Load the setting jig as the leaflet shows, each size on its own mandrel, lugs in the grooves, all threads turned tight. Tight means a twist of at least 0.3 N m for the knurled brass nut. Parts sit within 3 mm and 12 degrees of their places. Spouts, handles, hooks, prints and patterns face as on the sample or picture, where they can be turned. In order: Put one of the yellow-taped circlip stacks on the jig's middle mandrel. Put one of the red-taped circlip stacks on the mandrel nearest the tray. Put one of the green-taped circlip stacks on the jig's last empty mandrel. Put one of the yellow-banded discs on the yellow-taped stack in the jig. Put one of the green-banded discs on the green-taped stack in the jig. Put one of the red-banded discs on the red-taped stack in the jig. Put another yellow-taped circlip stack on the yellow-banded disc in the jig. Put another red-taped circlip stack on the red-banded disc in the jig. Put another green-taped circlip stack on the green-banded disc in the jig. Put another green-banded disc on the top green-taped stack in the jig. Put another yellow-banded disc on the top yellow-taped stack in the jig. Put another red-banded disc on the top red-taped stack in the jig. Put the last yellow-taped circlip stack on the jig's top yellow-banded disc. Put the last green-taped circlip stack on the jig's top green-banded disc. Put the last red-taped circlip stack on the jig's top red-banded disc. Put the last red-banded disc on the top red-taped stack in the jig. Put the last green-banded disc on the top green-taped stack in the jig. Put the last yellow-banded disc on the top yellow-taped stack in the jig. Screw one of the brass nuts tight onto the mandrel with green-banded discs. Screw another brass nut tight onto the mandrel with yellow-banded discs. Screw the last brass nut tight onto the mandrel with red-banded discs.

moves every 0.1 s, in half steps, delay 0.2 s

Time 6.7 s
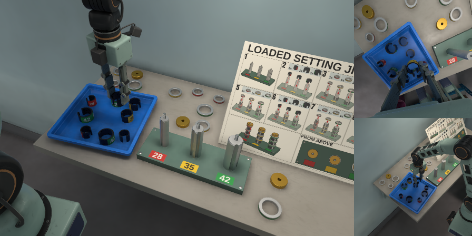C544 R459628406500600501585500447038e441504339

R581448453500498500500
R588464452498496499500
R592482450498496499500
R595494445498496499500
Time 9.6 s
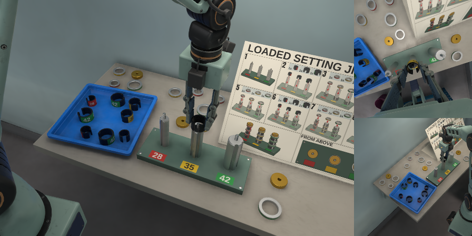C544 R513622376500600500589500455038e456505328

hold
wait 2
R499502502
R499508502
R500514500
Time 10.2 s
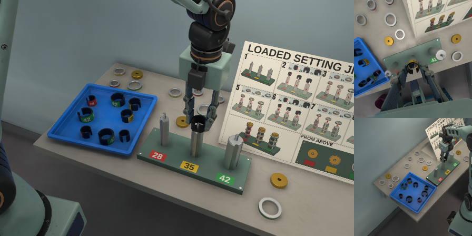C544 R513623376500600500589500455038e456505328

R500520500
R500536500
R500552500
R500568500
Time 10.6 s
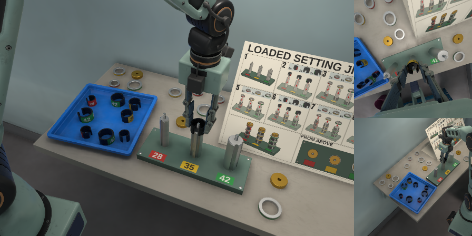C544 R513627376500600500589500455038e458505329

R500574500
R500572500
R500562500
R500542500
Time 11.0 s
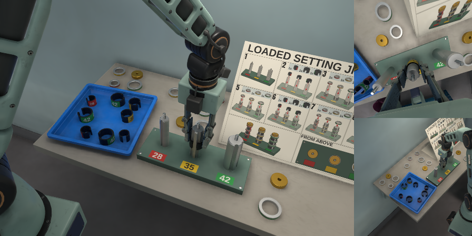C544 R513642376500600500589500455038e464510333

R500524500500502500510
hold
R500502500
hold
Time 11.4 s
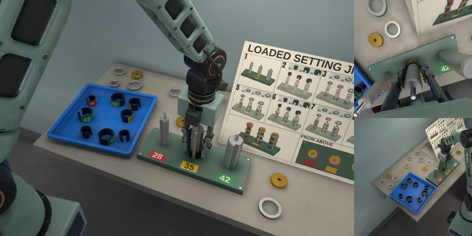C544 R513650376499600500589500455042e469514337

hold
hold
R500488500
R500472500
R500446500
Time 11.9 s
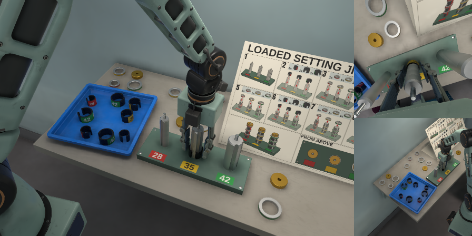C544 R513650376500600500589500455048e469514337

R500424500
R500406500
R497404501
R492418505500502500500
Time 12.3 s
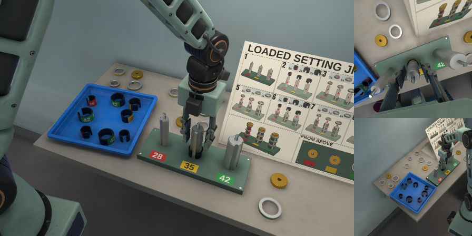C544 R513642376500600500589500454048e463509333

R484438511500504500495
R463466523499512502500
R444486536499522502500
R424496550500528500500
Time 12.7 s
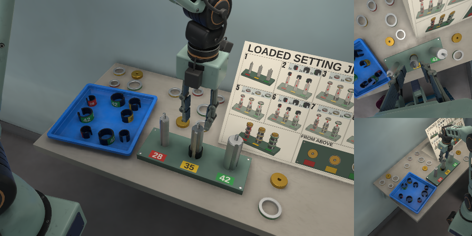C544 R512623376500600500589500454048e454504328

R413500558500532500500
R407500559502534501500
R407502559502534501500
R408500557501534503500
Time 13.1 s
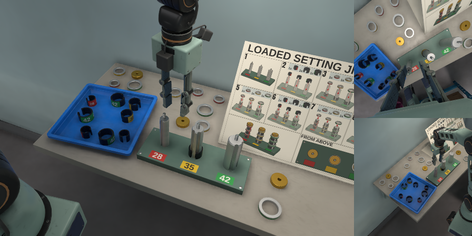C544 R496619387501600500577499437043e448502329

R409500560501534503500
R412500559500534500500
R409502560500534500500
R410512558502534501500
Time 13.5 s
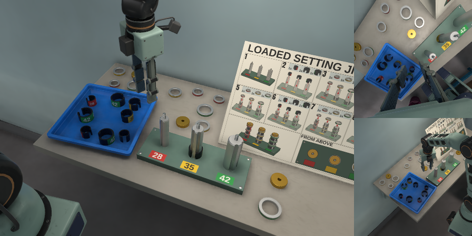C544 R476619399500600500559500419043e442502333

R411522557502534501500
R416538555502532501500
R418554552501530503500
R424564550502528501500
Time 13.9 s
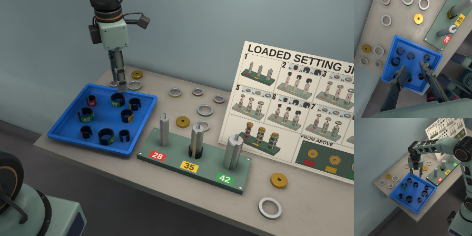C544 R456622412501600499536499407043e438504340

R428568548502526501500
R431566545503526502500
R436564541502526501500
R451546532502518501500e485530542
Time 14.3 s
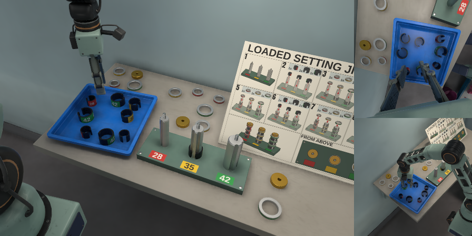C544 R441633422501600499518499402043e434510354

R469530521502510501500e494520526
R488516509502506501500
R495510504
R500506500
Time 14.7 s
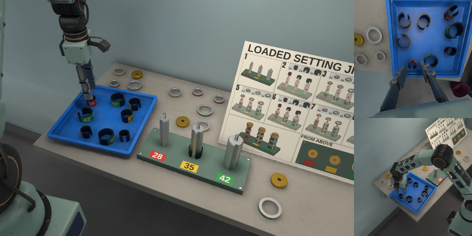C544 R428646430500600499501499400043e430517364

hold
hold
hold
R497510501
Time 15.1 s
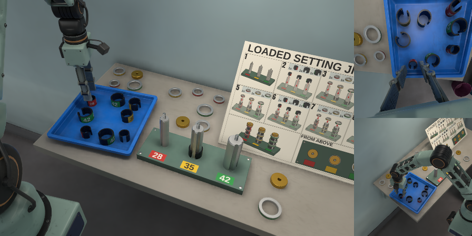C544 R428647430500600499500499400043e430518364

R497522501
R497530501
R500530500
R501524498
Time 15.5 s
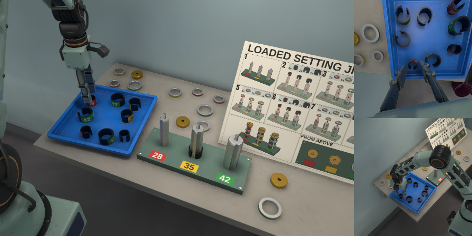C544 R427649430500600499500499400043e429519366

R502514501
hold
R500502500
R500500500500500500460
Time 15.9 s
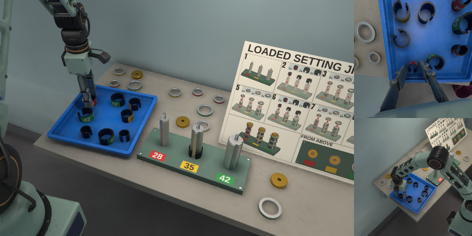C544 R427655430500600499500499400043e429521368

R500500500500500500460
R500500500500500500460
R500500500500500500467
hold
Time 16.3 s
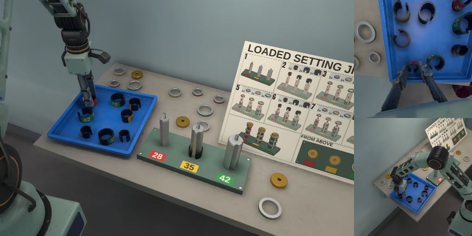C544 R427655430500600500500500400033e429521368

hold
hold
hold
R501488498
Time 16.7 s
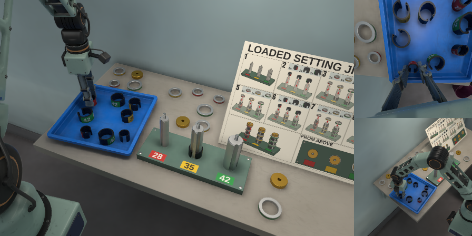C544 R427655430500600500500500400030e429521368

R505474496500498500500
R518450485500492500500
R533430475500488500500
R546420465500482500500
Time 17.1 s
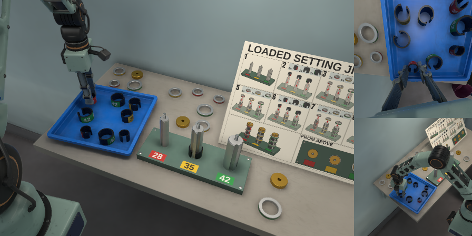C544 R428652430500600500501500400030e430520367

R555422458500478500500
R561424455498476499500
R562428453498476499500
R566432451497474501500
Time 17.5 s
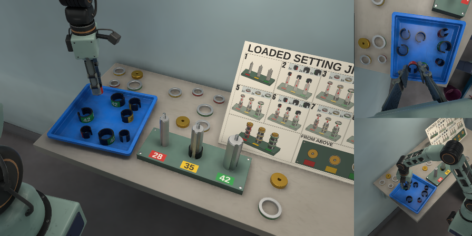C544 R437636423500600501514501401030e434510353

R570438448497474501500
R576454445498472499500
R581470441498468499500
R585486439498468499500
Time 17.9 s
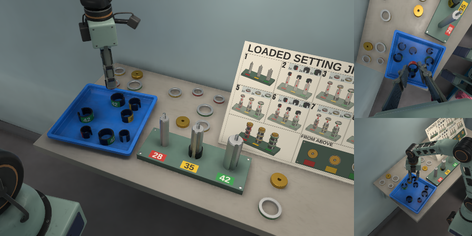C544 R454619411499600500535501406030e437503339

R588496438498466499500
R585500439499466497500
R585500439499468497500
R580500443498470499500
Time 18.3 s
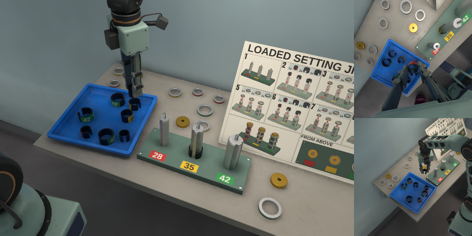C544 R473617398499600500557501418030e439501330

R569500450498472499500
R548504466498480499500
R529508478498488499500
R512518491
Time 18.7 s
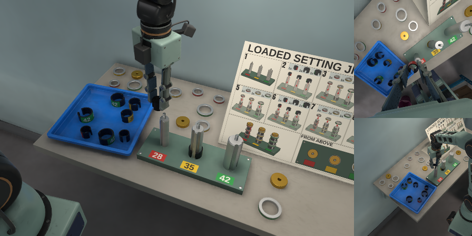C544 R489617386500600500573500432030e442500326

R504524498
R500520500501500498500
R500514500
R500508500
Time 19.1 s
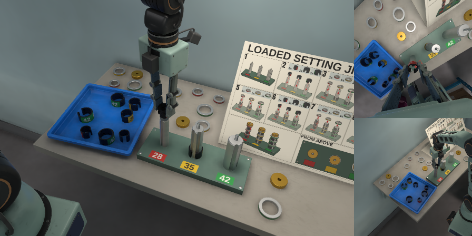C544 R491621384500600499576500435030e444501328

R500506500
hold
R500500500
hold
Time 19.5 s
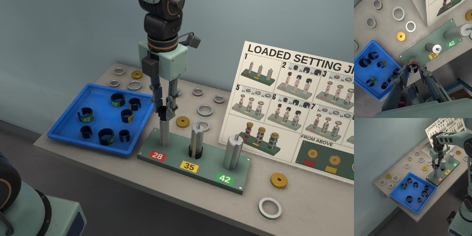C544 R491623384500600500576500435030e445501328

hold
R500504500
R500508500
R500514500
R500520500
R500536500e521510512
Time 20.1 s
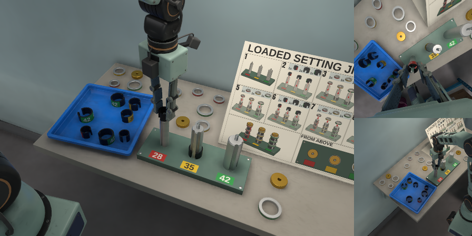C544 R491624384500600500576500435030e445502329

R500554500
R500568500
R500574500
R500572500
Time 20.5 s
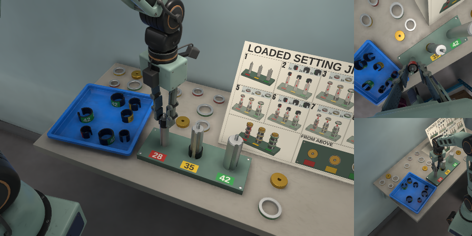C544 R491631384500600500576500435030e449503332

R502562501
R500542500
R500524500500500500510
R500510500
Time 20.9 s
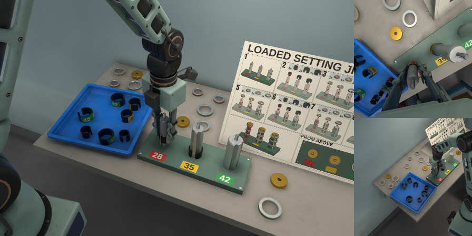C544 R491647384500600500576500435030e456509339

hold
hold
hold
hold
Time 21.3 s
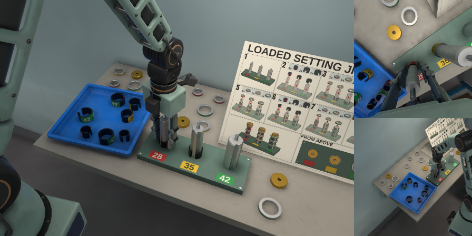C544 R491650384500600500576500435041e458510341

R500488500
R500472500
R500446500
R500424500
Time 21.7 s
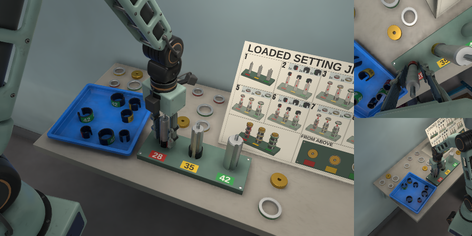C544 R491648384500600500576500435041e457510341

R498408499
R498404499
R496416500
R487436502500498500519
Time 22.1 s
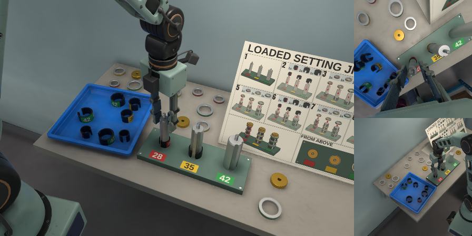C544 R491631384500600500576500435041e450504333

R466462506
R443486510499496502500
R418504512499494502500
R403516515500492500500
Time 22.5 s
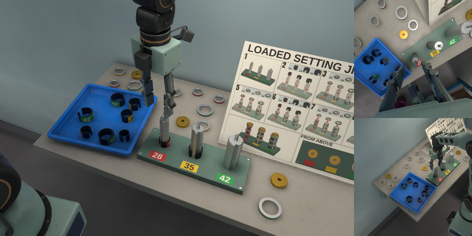C544 R486619385501600500576500436060e442500326

R399534514500492500500
R403550515499494502500
R412566515499494502500
R423572513502494501500
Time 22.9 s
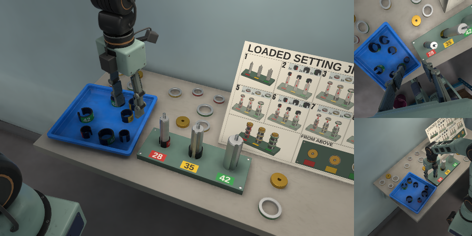C544 R466624388501600500580499440060e437499324

R434574510502496501500
R452568507
R475550504
R493530500502498501500
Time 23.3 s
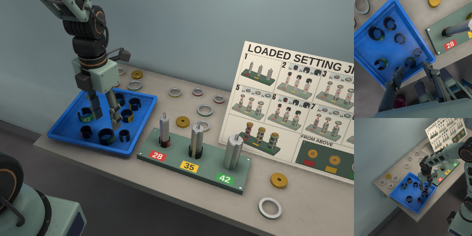C544 R450640390501600500582499443060e437501333

R500518500
R502512501
R502504501
hold
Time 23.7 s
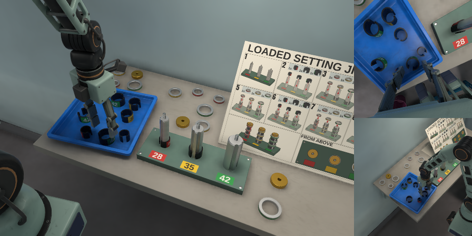C544 R448646390500600500582500443060e439504339

hold
hold
R500510500
R500522500
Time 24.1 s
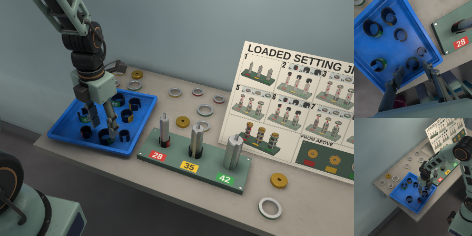C544 R448647390500600500582500443060e439504340

R500530500
R499530502
R500524500
R500514500
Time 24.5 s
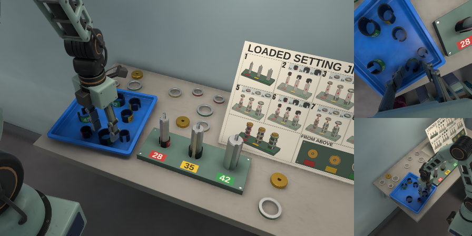C544 R448652390500600500582500443060e440506343

R500506500
hold
hold
R500500500500500500460
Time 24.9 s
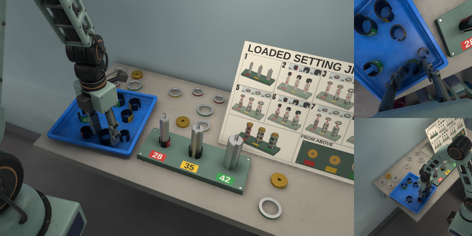C544 R448654390500600500582500443060e441507346

R500500500500500500460
R500500500500500500460
R500500500500500500460
R500500500500500500490
R500500500500500500490
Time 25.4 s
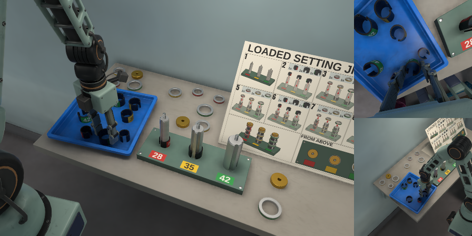C544 R448654390500600500582500443048e441507346

R500500500500500500490
hold
hold
hold
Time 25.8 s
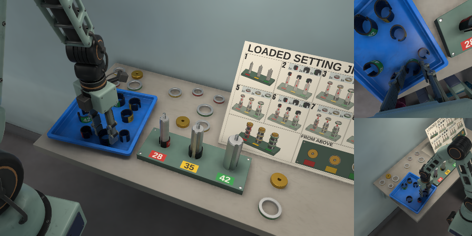C544 R448654390500600500582500443045e441507346

hold
R500488500
R503472499
R514446496500492500500
R528424491500484500500
R548416486497474501500
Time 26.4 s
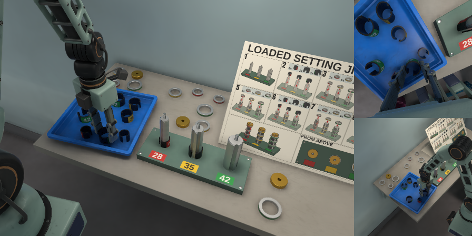C544 R448652390500600500582500443045e440506344

R562414481497464501500
R572420480498460499500
R578424479498456499500
R583432477498452499500
